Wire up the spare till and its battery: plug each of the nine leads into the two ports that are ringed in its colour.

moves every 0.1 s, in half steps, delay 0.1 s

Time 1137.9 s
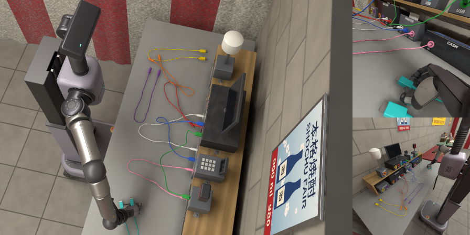C565 R482955340495588548599499512007t516524591i516549592m505537557r491534551e448857353

Rr500501498
Rt500504498i501494497m500500501r500500499
Rt500499500i500499500r500500501
Rt500498500i500501500
Rt499497500i499503500
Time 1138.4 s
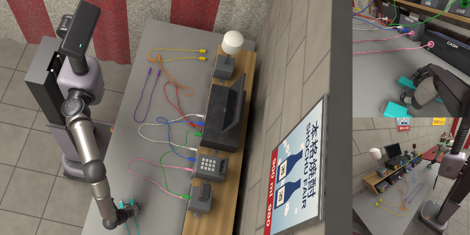C565 R482955340495588548599499512007t517524591i516549592m505537555r491534549e448857352

Rt499496500i499505500
Rt498492501i498513500m500500502r500500501
Rt497491500i498514500m500500504r500499503
Rt496491500i498513500m500500505r500499504
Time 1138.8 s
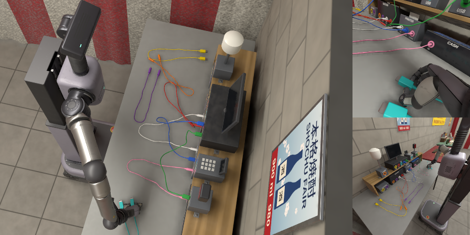C565 R482955340495588548599499512012t516520590i515553591m505537556r491534551e448857353

Rt496493500i498509500m500500504
Rt497498501i499503501m500500503r500500502
Rt498501501i500498501
Rt499502500
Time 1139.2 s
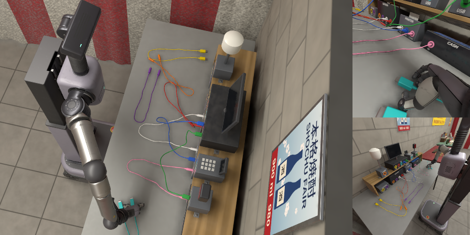C565 R482955341495588548599499512024t515514590i513565591m505537561r491533555e448857353

Rt499503500i500496501
Rt499502500i500500501
Rt499504500i501496500m500500499
Rt499507499i501493498m500500497r500500498
